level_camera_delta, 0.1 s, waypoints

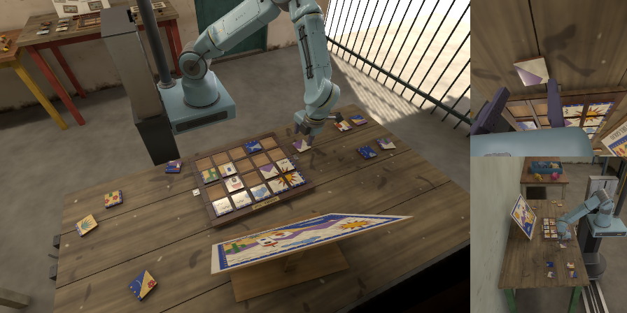R 236 602 596, -1 100 -1, 46 0 -89, 62. Base. Camera 656, -3 75 66, 100 4 0

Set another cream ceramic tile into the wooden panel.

R500530500500501500500
